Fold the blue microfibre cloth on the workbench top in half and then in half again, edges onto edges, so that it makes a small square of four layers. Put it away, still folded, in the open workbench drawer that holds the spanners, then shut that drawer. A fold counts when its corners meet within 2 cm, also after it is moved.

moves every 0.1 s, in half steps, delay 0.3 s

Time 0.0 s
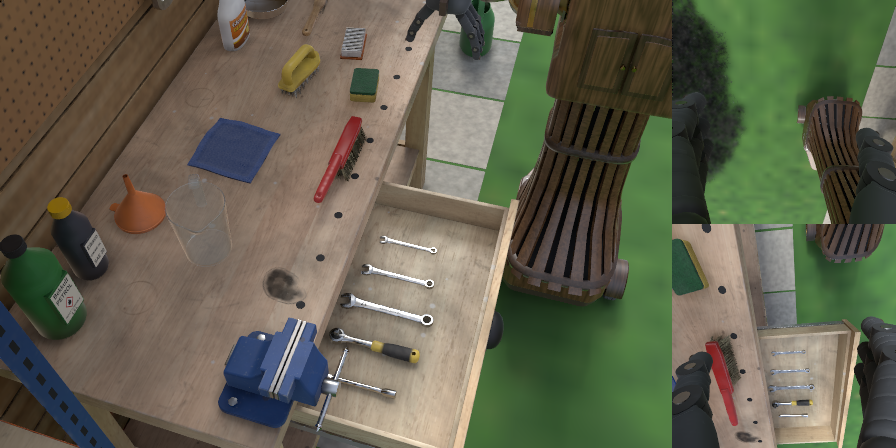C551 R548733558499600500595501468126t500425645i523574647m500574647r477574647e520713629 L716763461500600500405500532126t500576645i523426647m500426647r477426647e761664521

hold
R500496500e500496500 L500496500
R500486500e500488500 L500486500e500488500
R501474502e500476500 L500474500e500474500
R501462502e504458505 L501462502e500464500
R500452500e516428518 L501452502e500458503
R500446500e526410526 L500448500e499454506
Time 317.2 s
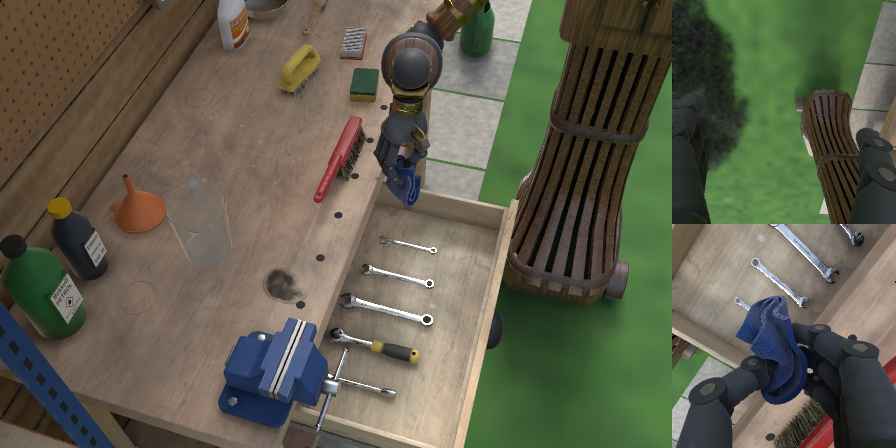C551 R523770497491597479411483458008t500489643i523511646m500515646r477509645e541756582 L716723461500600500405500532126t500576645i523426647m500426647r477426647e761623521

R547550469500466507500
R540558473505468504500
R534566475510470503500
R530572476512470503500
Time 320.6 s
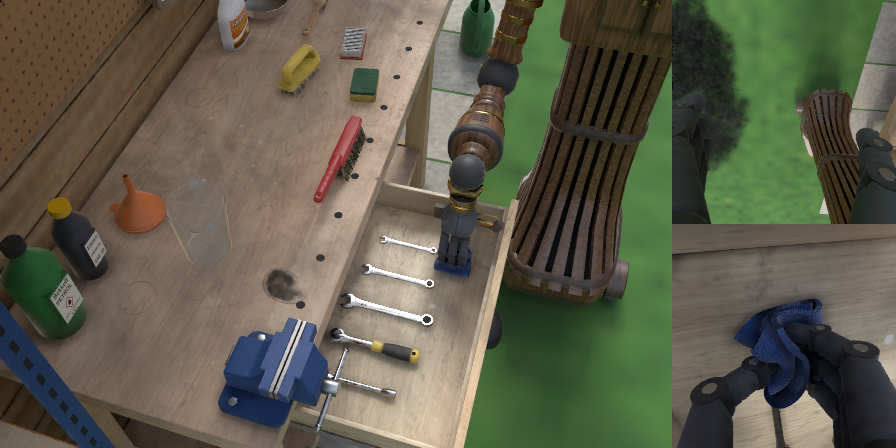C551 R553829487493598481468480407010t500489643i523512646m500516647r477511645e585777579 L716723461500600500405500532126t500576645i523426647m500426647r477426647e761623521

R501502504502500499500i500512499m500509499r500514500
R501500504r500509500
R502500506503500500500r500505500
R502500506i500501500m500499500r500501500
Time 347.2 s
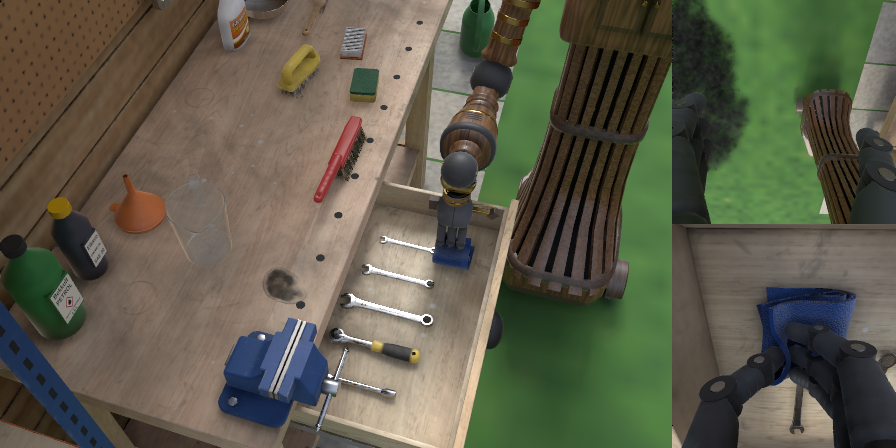C551 R552825496501600503477503403001t500492646i523511647m500510649r477511647e581775575 L716723461500600500405500532126t500576645i523426647m500426647r477426647e761623521

R502512503
R502514503500502500500
hold
hold
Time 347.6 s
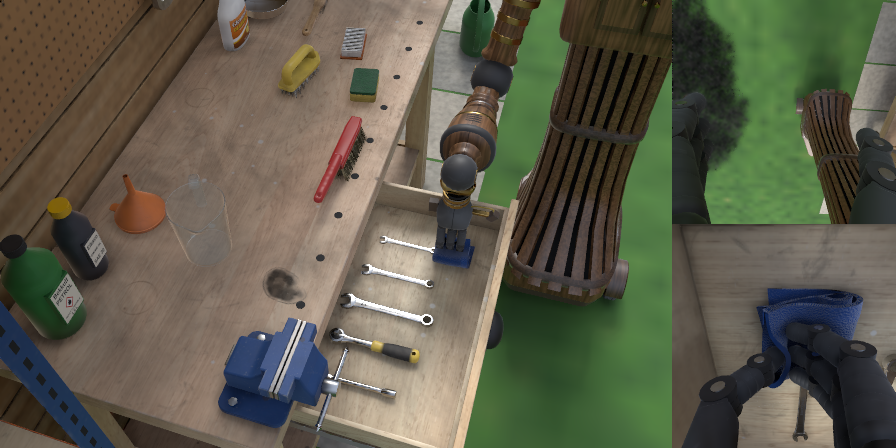C551 R552827497501600503476503403001t500492646i523511647m500510649r477511647e581776576 L716723461500600500405500532126t500576645i523426647m500426647r477426647e761623521

hold
Rt500495499m500500498
Rt500485498i500509500m500510497r500509500
Rt500476498i500518500m500518497r500518500
Rt500477498i500520499m500520497r500520500
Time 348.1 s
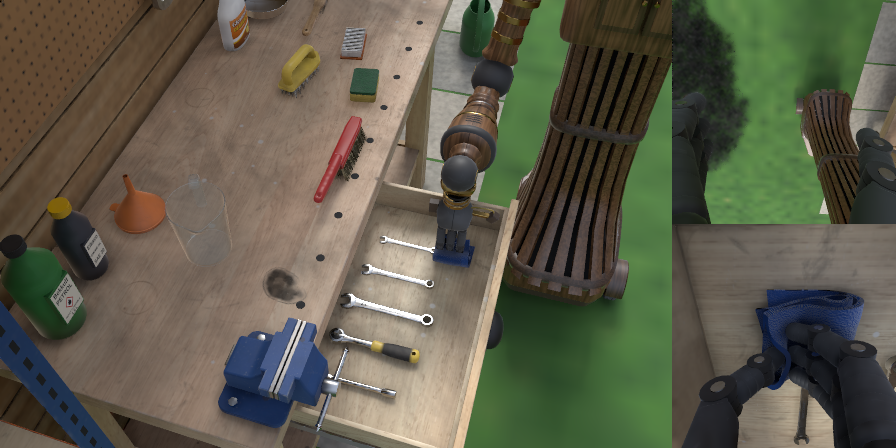C551 R552828497500600502476502403001t500492646i523511647m500510649r477511646e581776576 L716723461500600500405500532126t500576645i523426647m500426647r477426647e761623521

Rt500489500i500518500m500518499r500518500
Rt500498500i500513499m500512499r500512500
Rt500503501i500508500m500508500r500508500
Ri500504501m500503501r500504501
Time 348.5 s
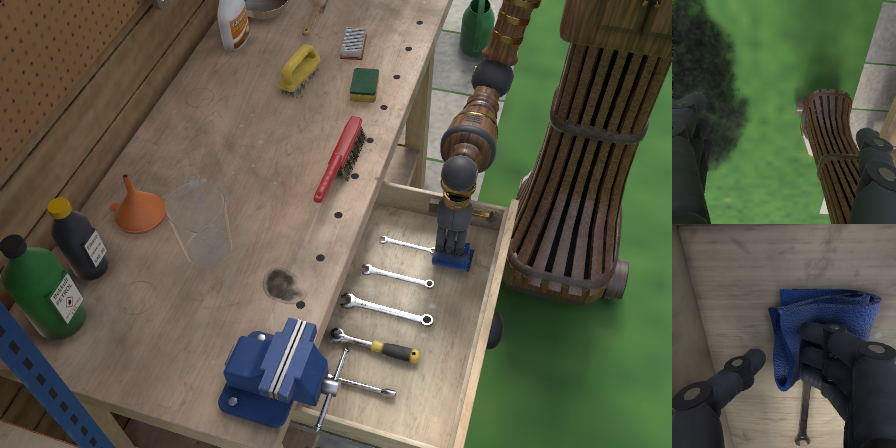C551 R552829497500600502476502403036t500472644i523525646m500525644r477525646e582776576 L716723461500600500405500532126t500576645i523426647m500426647r477426647e761623521

Ri500501501m500500502r500501501
Ri500498501m500498502r500499501
Ri500497501m500497502r500497501
Ri500496501m500496501r500496501
Ri500495501m500495501r500495501
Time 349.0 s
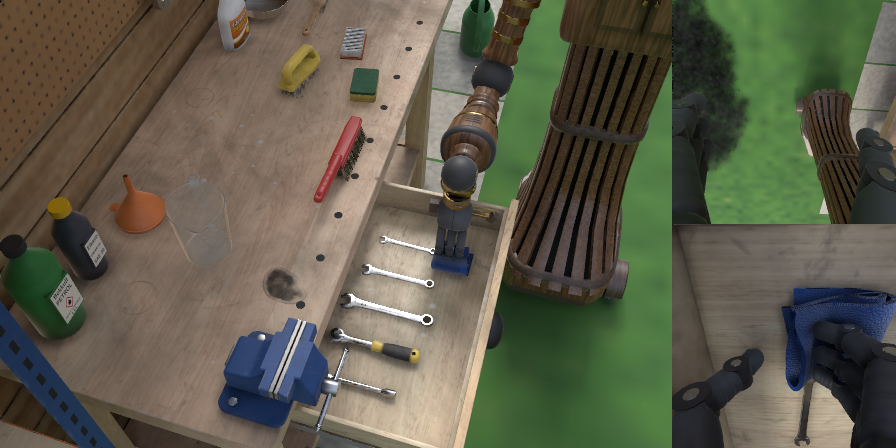C551 R552829497500600502476502403042t500473645i523533646m500533645r477533646e582776576 L716723461500600500405500532126t500576645i523426647m500426647r477426647e761623521

Ri500495501m500495501r500495501
Ri500495500m500495501r500495500
Ri500495500m500495500r500496500
Rr500496500
Ri500497500m500497500
R500504507r500498499
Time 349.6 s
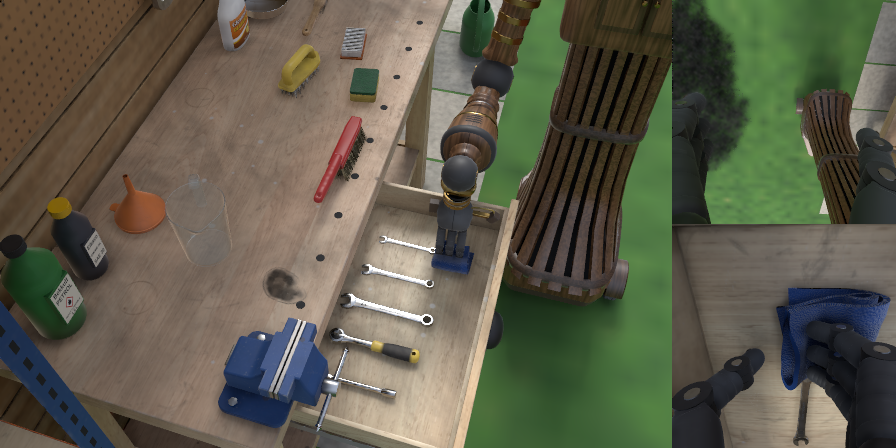C551 R552828497500600502476502403037t500473645i523528647m500527647r477527647e581776576 L716723461500600500405500532126t500576645i523426647m500426647r477426647e761623521

Ri500498500m500498500
hold
Ri500499500
hold
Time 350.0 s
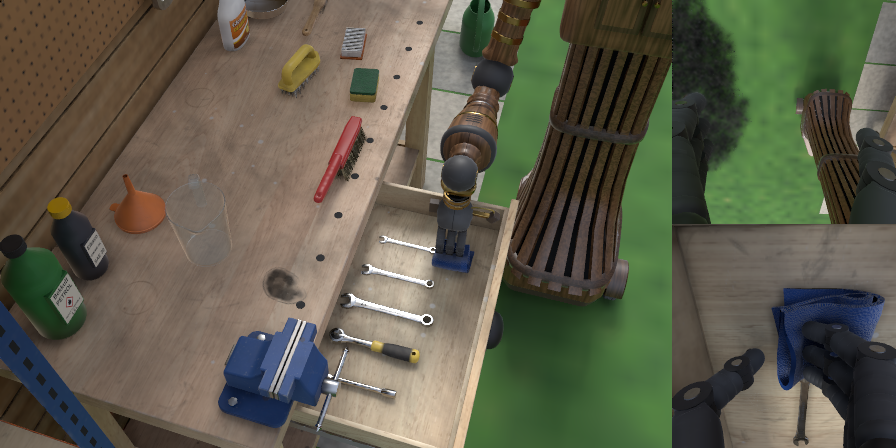C551 R552828497500600502476502403034t500473645i523524647m500524647r477524647e581776576 L716723461500600500405500532126t500576645i523426647m500426647r477426647e761623521

R500504500m500500499
R499504498i500500499r500501500
R498504497i500501499
R498504494i500502500m500502500
R497502492i500503501r500502501
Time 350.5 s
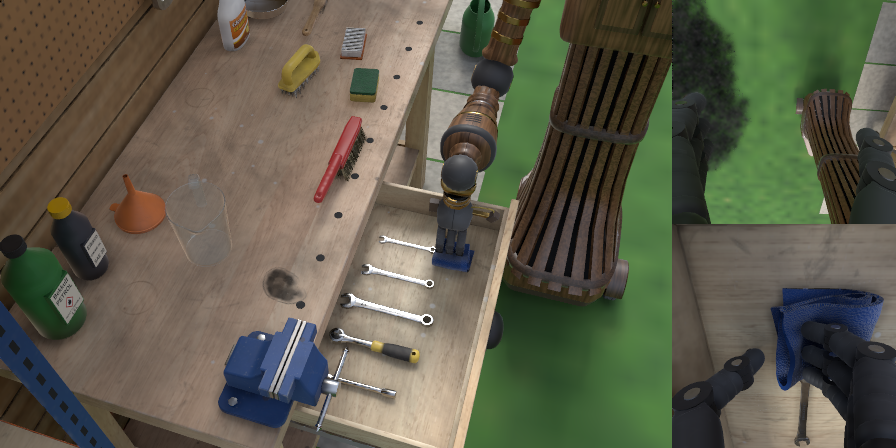C551 R552828497500600502476502403033t500473645i523523647m500523647r477524646e581776576 L716723461500600500405500532126t500576645i523426647m500426647r477426647e761623521

R497502492m500503501r500503501
R496500495i500504501m500503501
R499498498i500504501m500504501r500503501
R500492500m500504501r500503501
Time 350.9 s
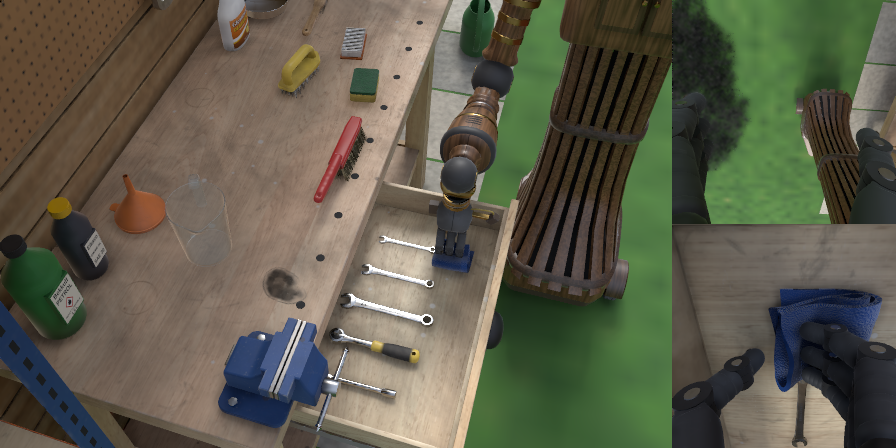C551 R552829496501600502476502403032t500473645i523523646m500523646r477523646e581776575 L716723461500600500405500532126t500576645i523426647m500426647r477426647e761623521

R500486500i500503501m500503501r500503501
R498482501m500502501
R498480501i500501500m500500501r500501500
R500482500i500499500m500499500r500499500
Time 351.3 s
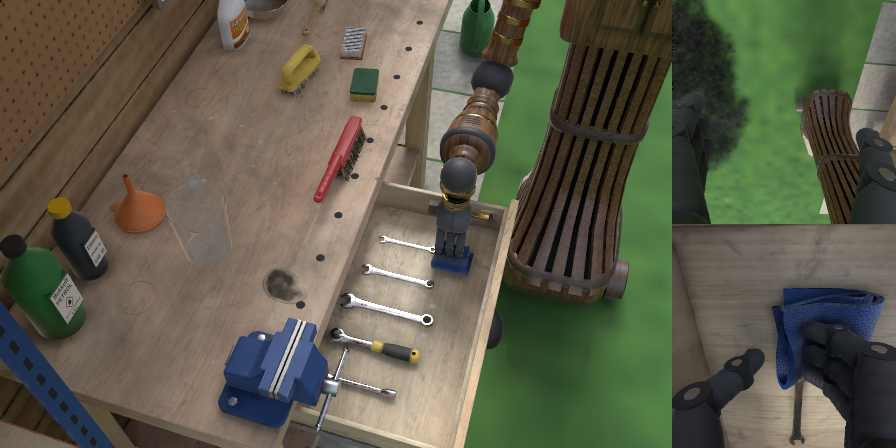C551 R552828496501600502476503403034t500473645i523525646m500525646r477525647e581775574 L716723461500600500405500532126t500576645i523426647m500426647r477426647e761623521

R500486500
R500492500
hold
Rm500499500
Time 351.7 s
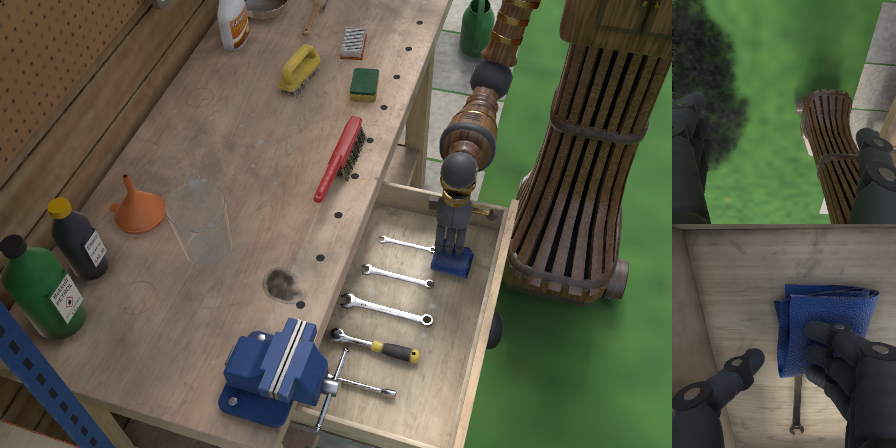C551 R552824496501600503476503403036t500473645i523527647m500527647r477527647e581775574 L716723461500600500405500532126t500576645i523426647m500426647r477426647e761623521

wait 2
R502500499497500500500
R504500499493502500500
R504502499491504501500
R506502498491504501500
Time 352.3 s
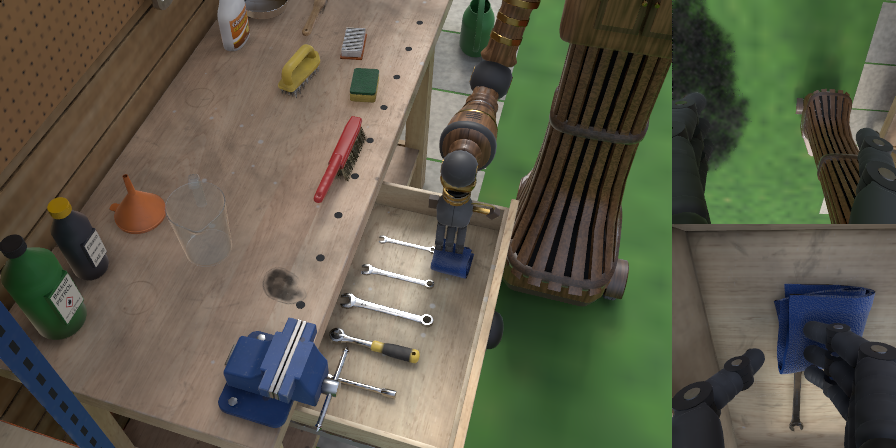C551 R552823496501600503476503403035t500473645i523526647m500525647r477526647e580775574 L716723461500600500405500532126t500576645i523426647m500426647r477426647e761623521

R506500498491504501500
R506502498491504501500
R505502496490504500500
R506502498490502500500
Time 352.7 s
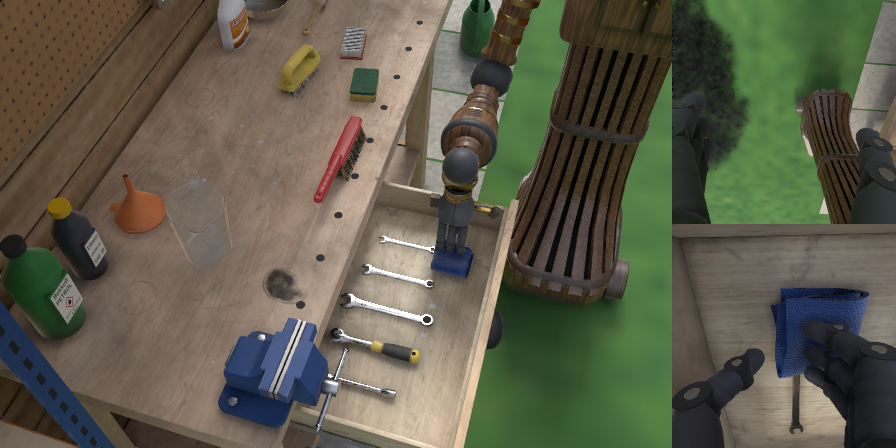C551 R552823495500600498474498403034t500473645i523526647m500525647r477526647e581776577 L716723461500600500405500532126t500576645i523426647m500426647r477426647e761623521

R504502499491502501500
R504502499490504503500
R506502498488504501500
R506504498490504500500
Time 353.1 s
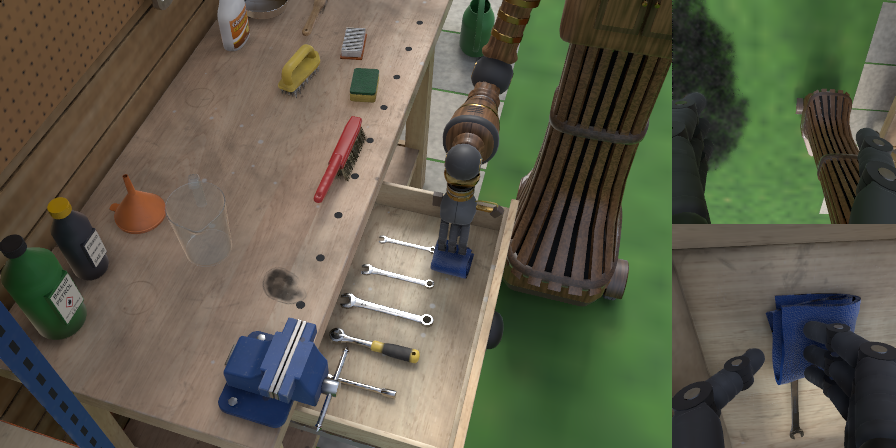C551 R554824494499599490471490405034t500473645i523526647m500525647r477526647e582777580 L716723461500600500405500532126t500576645i523426647m500426647r477426647e761623521

R503506498493504500500
R503512500494502502500
R503518500494500502500
R502522499496500501500
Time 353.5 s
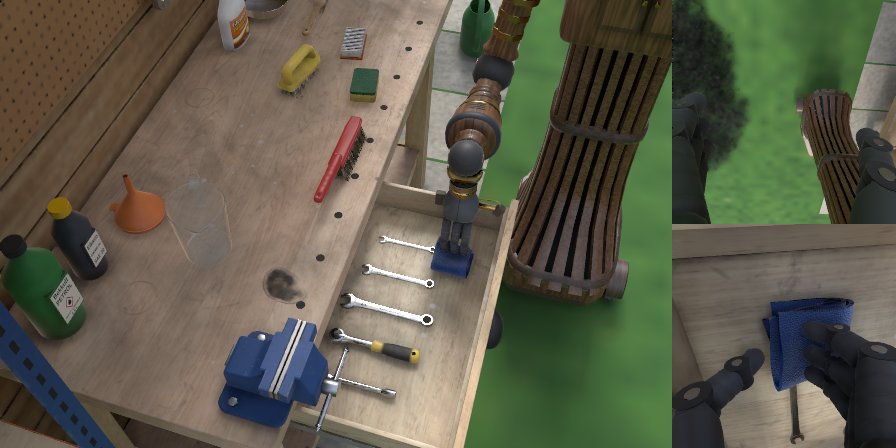C551 R555825494498598482469483407034t500473645i523526647m500525647r477526647e584778584 L716723461500600500405500532126t500576645i523426647m500426647r477426647e761623521

R503524500
R501522502498500501500
R500514500r500500499
Ri500499500
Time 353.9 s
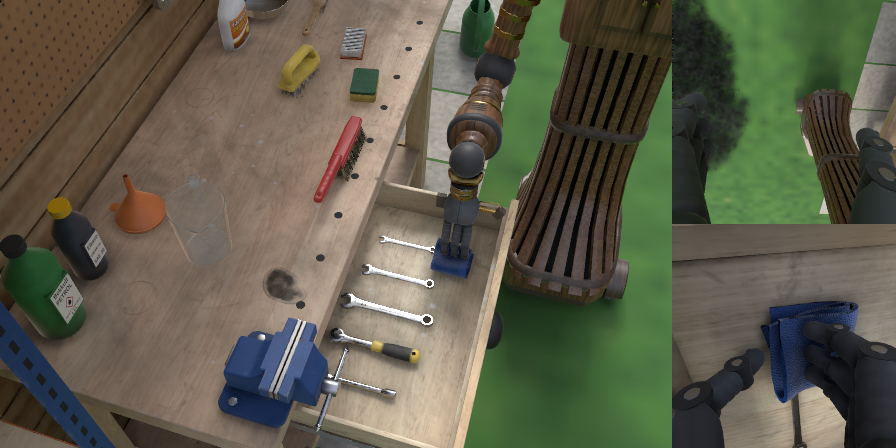C551 R555828493497598479468479408034t500473645i523526647m500525647r477526647e585778587 L716723461500600500405500532126t500576645i523426647m500426647r477426647e761623521

R500510500500500500500
hold
Rt500503501i500495500m500495500r500497501
R500508500t500504501i500494500m500494500r500496501
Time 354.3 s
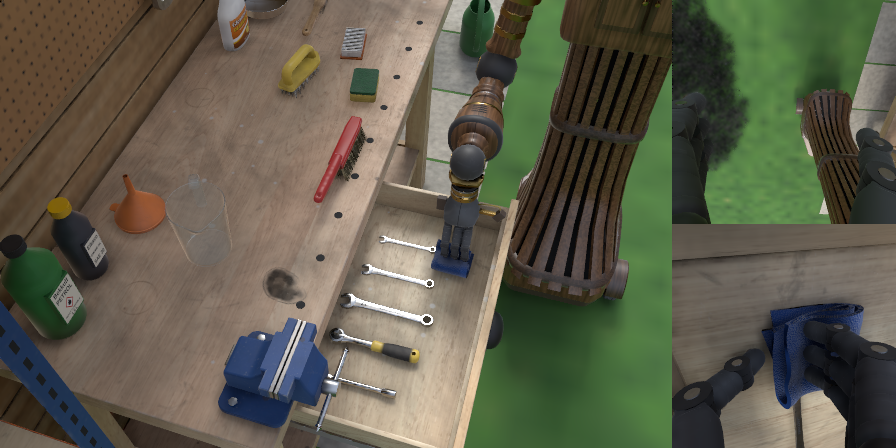C551 R556830493496597477468477408034t500474645i523526647m500525647r477526646e586779587 L716723461500600500405500532126t500576645i523426647m500426647r477426647e761623521

R500506500
Rt500505500i500494500m500494500r500495500
Rt500506500i500494500m500494500r500494500
Rt500506500i500494500m500493500r500494500
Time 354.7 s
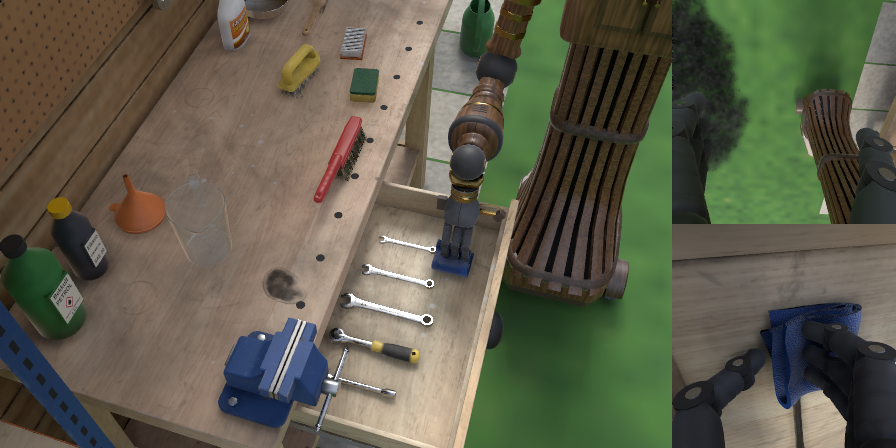C551 R556830493496597477468477408030t500475645i523523647m500523647r477525647e586779587 L716723461500600500405500532126t500576645i523426647m500426647r477426647e761623521

Rt500505500i500493499m500493499r500494500
Rt500506500i500493499m500492499r500494499
Rt500506500i500493499m500492499r500493499
hold
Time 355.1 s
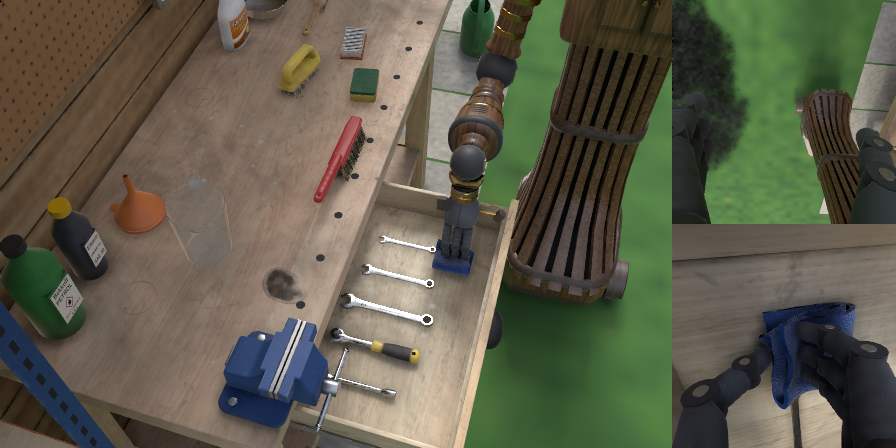C551 R555830493496597477468476408021t500481645i523518647m500519648r477521647e586779587 L716723461500600500405500532126t500576645i523426647m500426647r477426647e761623521

Rt500506500i500494500m500493499r500494500
Rt500507499i500494500m500498499
Rt500507499i500494500r500494500
Rt500502499i500493499r500493499
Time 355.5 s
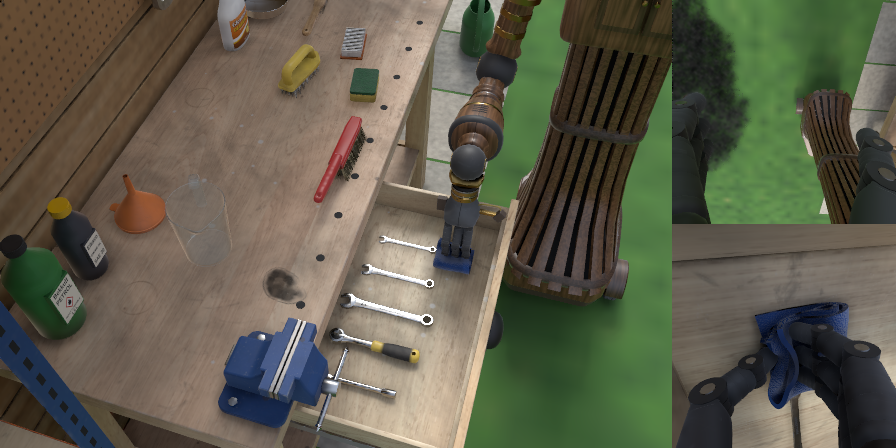C551 R556830493496597476469476408011t500485646i523513647m500514648r477516647e586779587 L716723461500600500405500532126t500576645i523426647m500426647r477426647e761623521

Rt500503499i500497499m500497499r500497499
Rt500507497i500495497m500494498r500496498
Rt500510496i500494497m500493498r500495498
hold
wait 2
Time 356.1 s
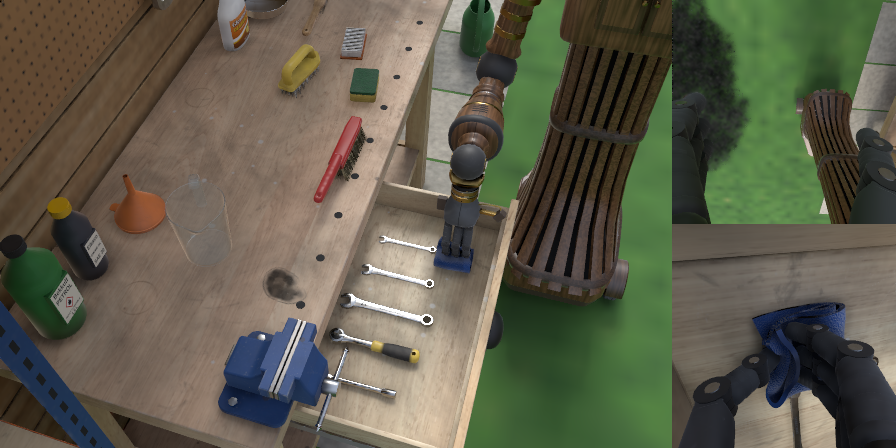C551 R556830493496597476469476408009t500489646i523510647m500515647r477514647e586779587 L716723461500600500405500532126t500576645i523426647m500426647r477426647e761623521

Ri500502500r500501500
hold
hold
Ri500502500
hold
Ri500502500
Ri500502500
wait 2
R498498501503500498500
R499490498508500497500
R498484497509500496500
R498482494509500496500
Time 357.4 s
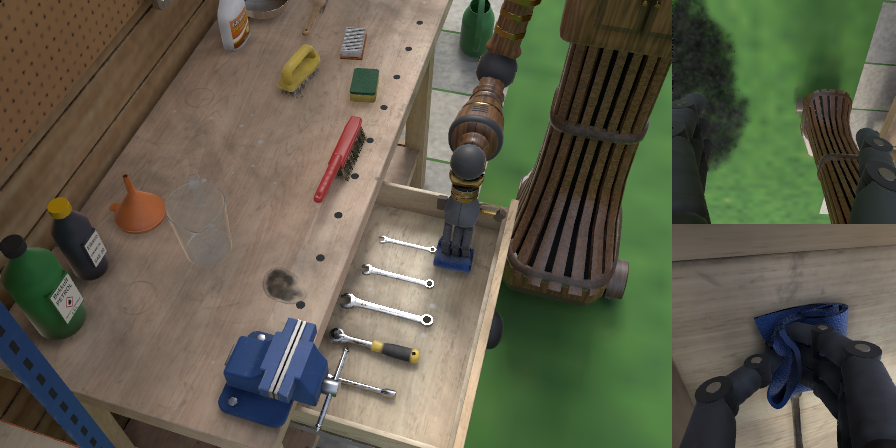C551 R556830493496597477469476408008t500490645i523513646m500515647r477516647e586779587 L716723461500600500405500532126t500576645i523426647m500426647r477426647e761623521

R498482494508500497500
R499484496508500497500
R498490497
R499496498
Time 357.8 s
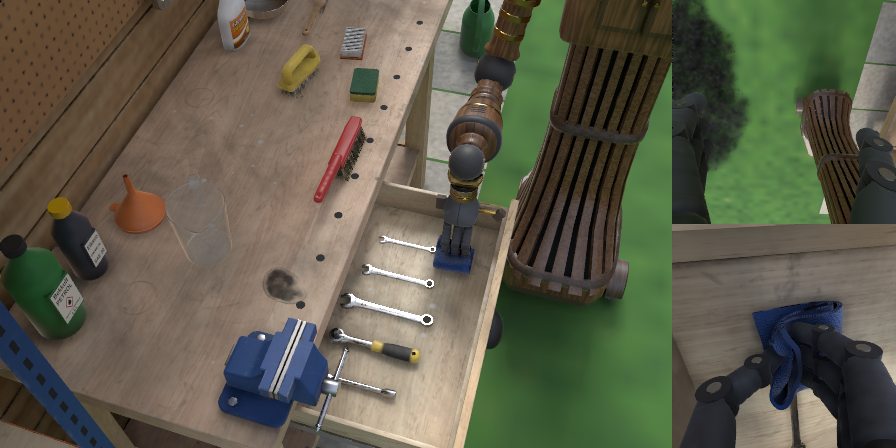C551 R555827492498598482468482407008t500490645i523514647m500516647r477515647e584778584 L716723461500600500405500532126t500576645i523426647m500426647r477426647e761623521

hold
hold
R500500500500502500500
R502500499
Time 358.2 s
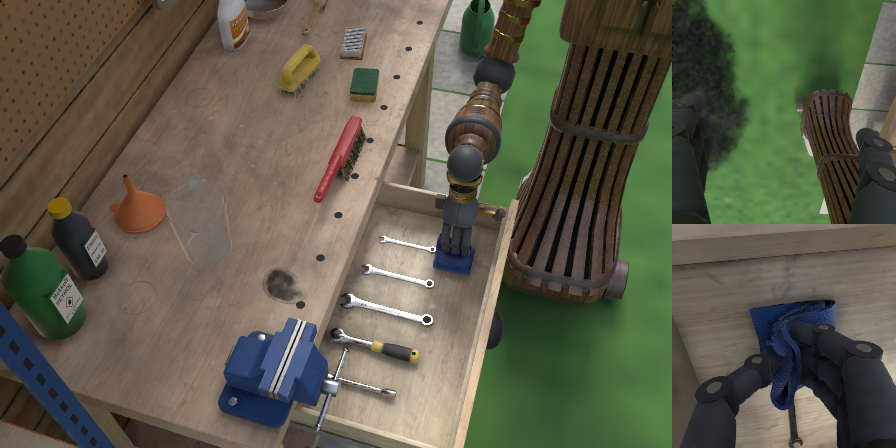C551 R555825492499599485468486406008t500490645i523514647m500516647r477515647e583777581 L716723461500600500405500532126t500576645i523426647m500426647r477426647e761623521

R504500499499504498500
R504500499499504498500
R503500500500504497500
R502500499500504497500
R502500499499504498500
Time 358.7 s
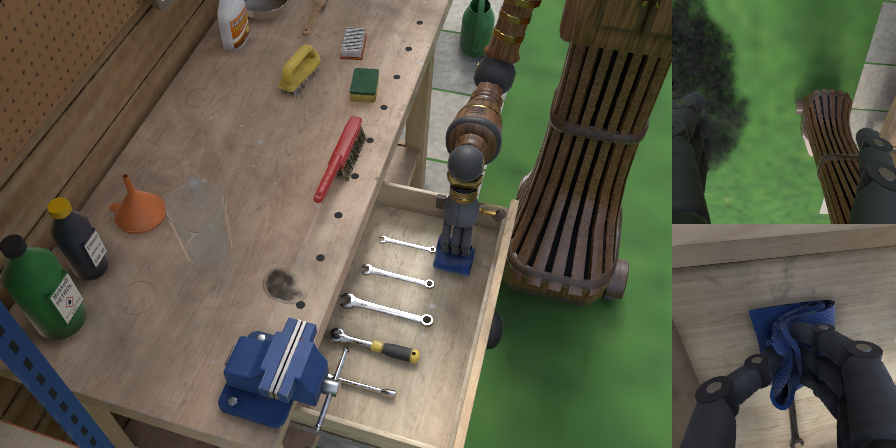C551 R555825492500599485466486407008t500490645i523514647m500516647r477515647e584777581 L716723461500600500405500532126t500576645i523426647m500426647r477426647e761623521

R502500499499504498500
R503500500499504498500
R503500500499504498500
R503500500499504498500
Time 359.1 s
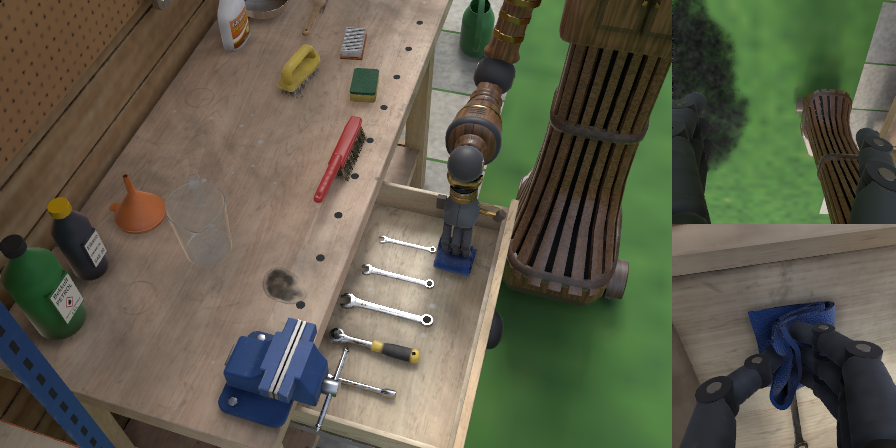C551 R556825491501599485463486408008t500490645i523514647m500516648r477515647e584777581 L716723461500600500405500532126t500576645i523426647m500426647r477426647e761623521

R502500499499504498500
R502500499499504498500
R503500500499504498500
R504500499500504497500
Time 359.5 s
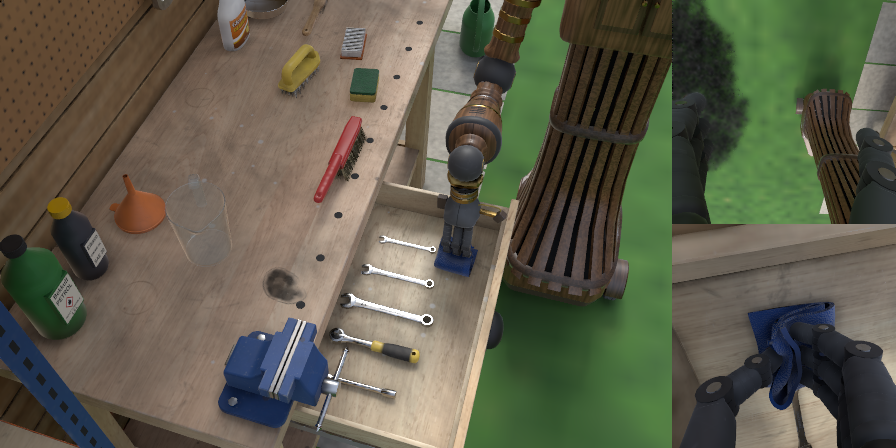C551 R557825491501599484460486409007t500490645i523514647m500516648r477515647e584777581 L716723461500600500405500532126t500576645i523426647m500426647r477426647e761623521

R503500498500504497500
R502500499500504500500
R503500500500504500500
R504500499499504498500
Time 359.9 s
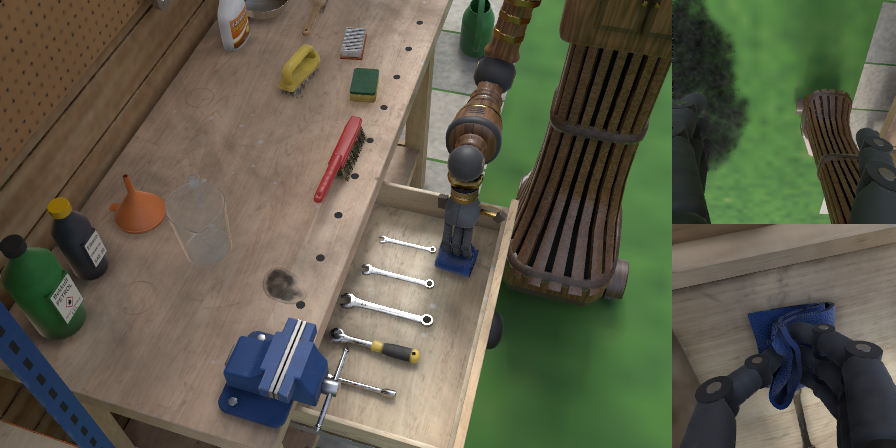C551 R557825491502599483457486411007t500491645i523514647m500516648r477515647e584778581 L716723461500600500405500532126t500576645i523426647m500426647r477426647e761623521

R503500498499504498500
hold
R500500500
hold
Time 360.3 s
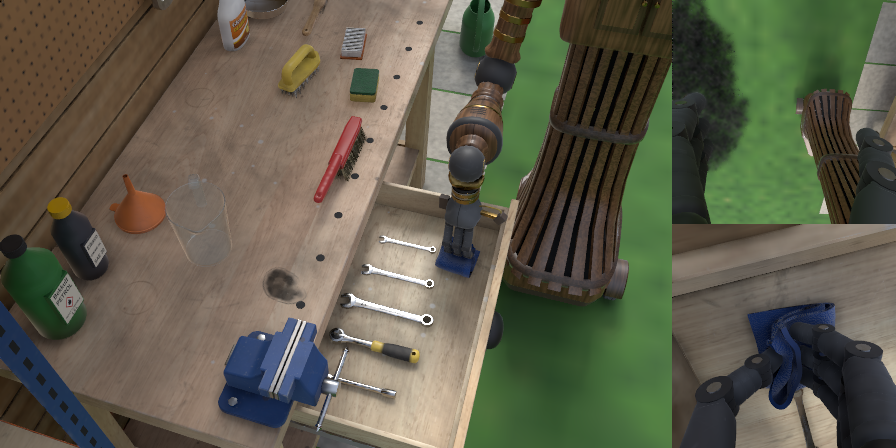C551 R558826491503598483454486412007t500491645i523514647m500516648r477515647e584778581 L716723461500600500405500532126t500576645i523426647m500426647r477426647e761623521

hold
R501502502498502501500
R501506502496502501500
R501508502496502501500
R501506502497502502500
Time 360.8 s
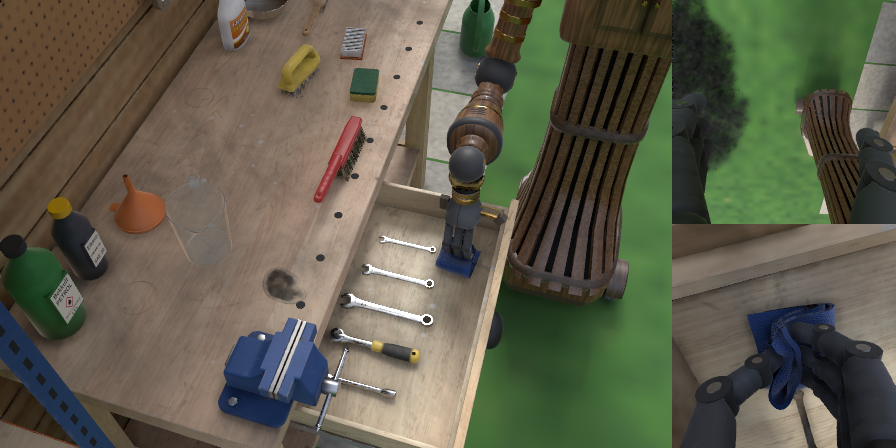C551 R558826490503598483454486413007t500491645i523514647m500516648r477515647e584778581 L716723461500600500405500532126t500576645i523426647m500426647r477426647e761623521

R503506500497502502500
R503508500497502502500
R501508502497502502500
R502508503496500501500
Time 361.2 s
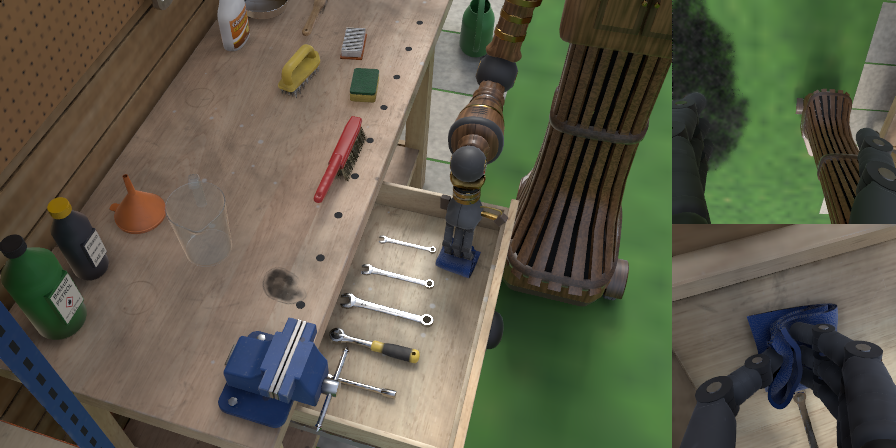C551 R558827491501598480452483414007t500491645i523514647m500516648r477515647e585778583 L716723461500600500405500532126t500576645i523426647m500426647r477426647e761623521

R502508503496500501500
R501508502497502502500
hold
hold
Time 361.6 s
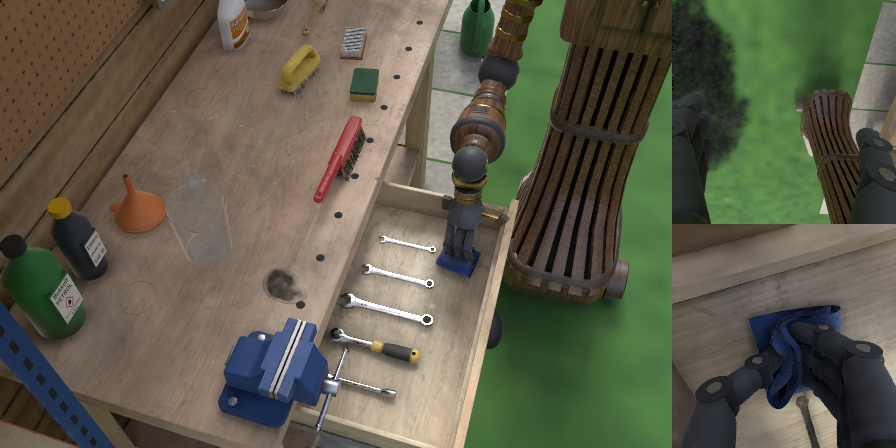C551 R559829491500597477452479415007t500491645i523514647m500516648r477516647e587779585 L716723461500600500405500532126t500576645i523426647m500426647r477426647e761623521

hold
R500504500500500497500t500491500i500501500m500499499
R501504502t500481500i500510500m500508499r500509500
Rt500472499i500518500m500516498r500517500
R502504503t500475498i500520499m500518498r500519499
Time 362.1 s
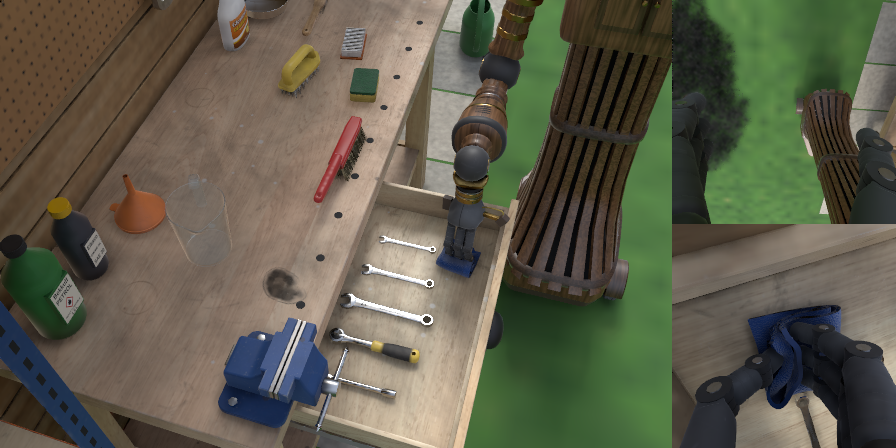C551 R559829491498597475452478415007t500491645i523514647m500516648r477516647e588779586 L716723461500600500405500532126t500576645i523426647m500426647r477426647e761623521

R502502503t500489500i500517499m500516498r500517499
R502502503t500499500i500504500m500510499r500511499
R501500504t500504501i500497501m500499501
R502500506m500495502r500503501
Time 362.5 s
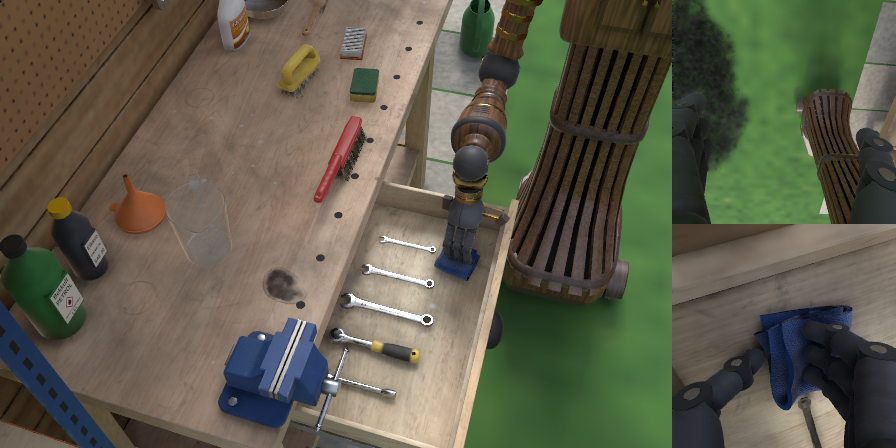C551 R559830491499597475451478415041t500469644i523528646m500528646r477527646e587779586 L716723461500600500405500532126t500576645i523426647m500426647r477426647e761623521

R502502506i500496500m500494501r500500501
R504502505m500495500r500497501
R504502505m500496500r500495501
R504502505i500499500m500496500r500494501
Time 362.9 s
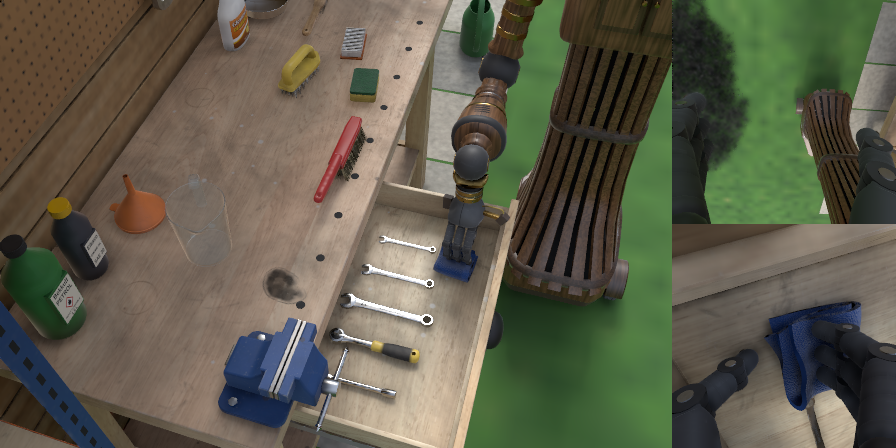C551 R559830492499597476451478415048t500468645i523532647m500534646r477537645e588779587 L716723461500600500405500532126t500576645i523426647m500426647r477426647e761623521

R502502506r500494500
R502502506m500497500r500495500
Rr500495500
R501500502r500495500
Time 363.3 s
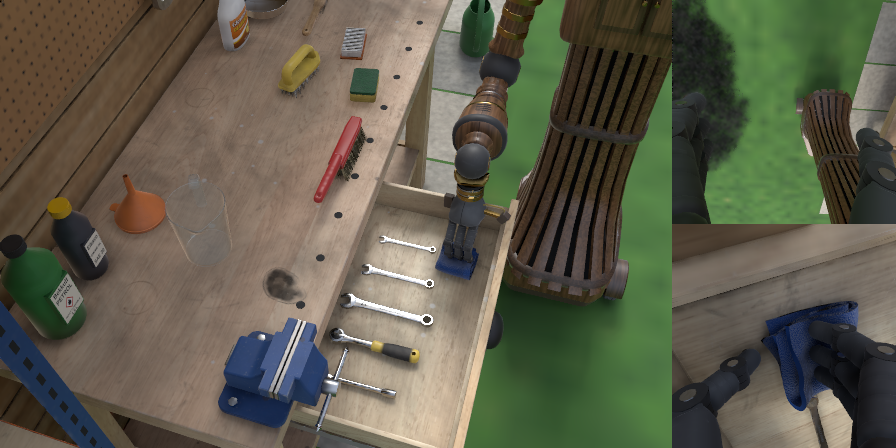C551 R560830493499597475451478415043t500470645i523530646m500530647r477534647e588779588 L716723461500600500405500532126t500576645i523426647m500426647r477426647e761623521

R501496502
R501492502r500496500
R500486500502500499500
R499480498m500501500
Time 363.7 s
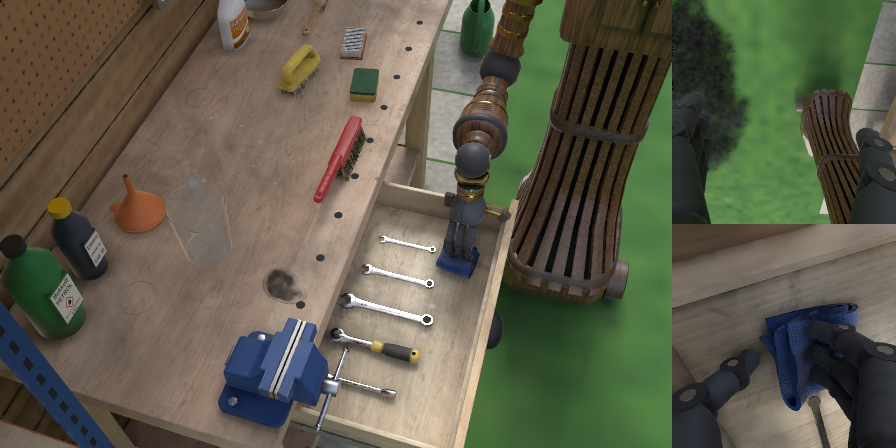C551 R560830494499597475451478415041t500469645i523529646m500528647r477530647e588779589 L716723461500600500405500532126t500576645i523426647m500426647r477426647e761623521

R499476498502500499500r500500499
R499474498503500498500m500502500r500502500
R496474495503500498500
R496478495503498498500
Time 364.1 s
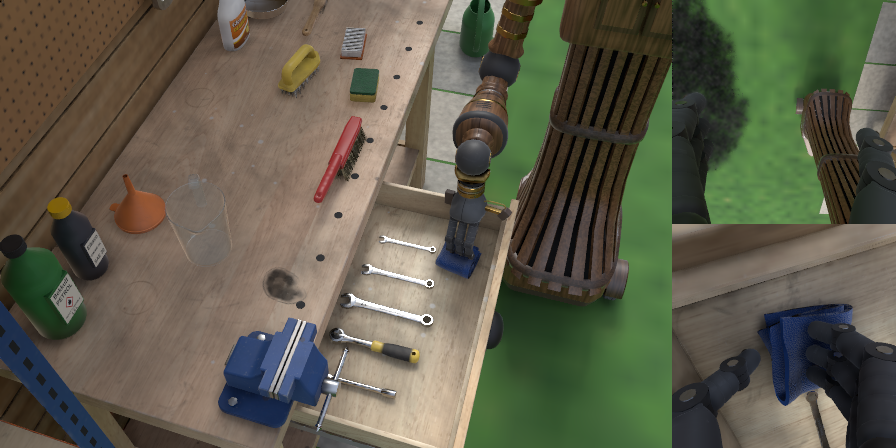C551 R560827494500597476451479415040t500469645i523529647m500527647r477527647e588779588 L716723461500600500405500532126t500576645i523426647m500426647r477426647e761623521

R498486497
R499494498502500499500
hold
hold
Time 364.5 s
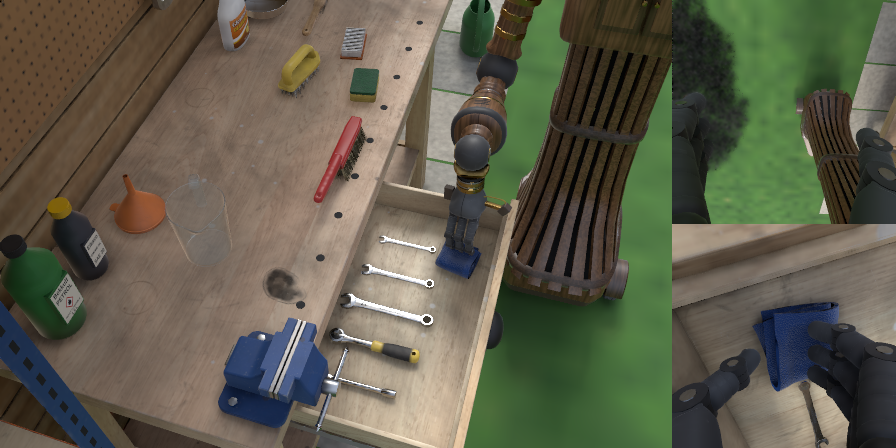C551 R560822493501598478451481415042t500469645i523529647m500529647r477528647e586779586 L716723461500600500405500532126t500576645i523426647m500426647r477426647e761623521

R502502499t500492500i500508500m500508500r500509500
R500502497500500497500t500483500i500516500m500517500r500517500
R499500496t500476500i500524500m500524500r500524500
R498500494500500497500t500475500i500526500m500526500r500526500
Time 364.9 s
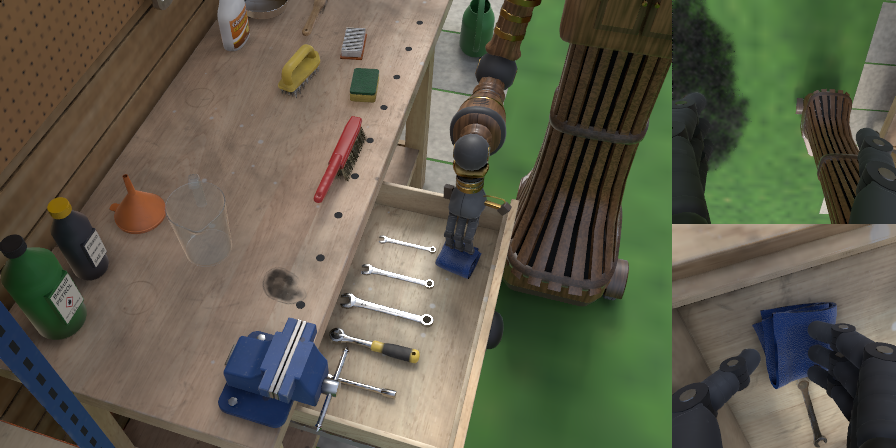C551 R560821493502598479451482414042t500469645i523529647m500529647r477529647e585778585 L716723461500600500405500532126t500576645i523426647m500426647r477426647e761623521

R499502496502500496500t500480500i500520500m500519500r500520500
R500502497502502496500t500486499m500511499r500511499
R501500494
R501500494500500497500
